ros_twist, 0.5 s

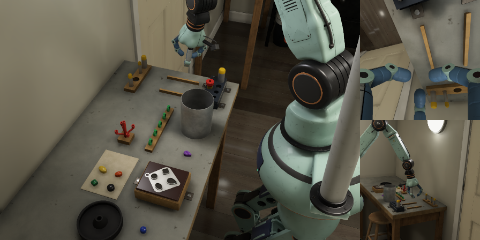R 393 -269 97, 20 -14 -97, 71 71 5, 30, tips 0 -23 132, 20 11 132, -20 11 132. Base. Camera 91 719 783, 22 -68 -69, -95 -32 1

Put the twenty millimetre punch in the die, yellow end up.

twist: {linear: {x: 0.236, y: -0.010, z: -0.007}, angular: {x: 0.06, y: 0.22, z: 0.51}}
gripper: {position: 0.030}
thumb: {thumb_x: 0.000, thumb_y: 0.000, thumb_z: 0.000}
index: {index_x: 0.000, index_y: 0.000, index_z: 0.000}
middle: {middle_x: 0.000, middle_y: 0.000, middle_z: 0.000}
cmd_vel: {linear: {x: 0.000, y: 0.000}, angular: {z: 0.000}}
